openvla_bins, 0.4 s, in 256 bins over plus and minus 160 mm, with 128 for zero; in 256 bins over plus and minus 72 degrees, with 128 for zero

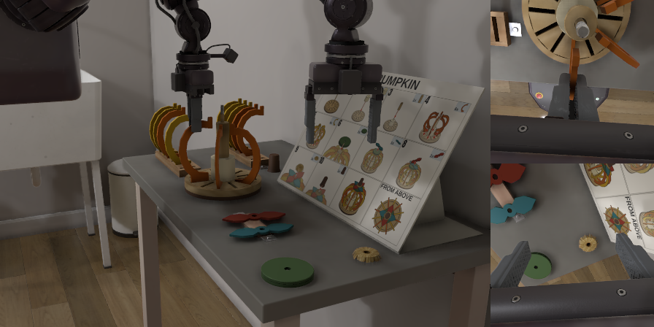R 162 -47 907, -1 96 28, 100 -1 6, 95. L -106 -80 1142, 0 96 28, 42 25 -87, 5. Base. Camera 1146, 0 -96 -28

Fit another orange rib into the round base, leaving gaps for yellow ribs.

128 128 128 128 128 128 219 128 136 130 128 128 128 1 128 128 128
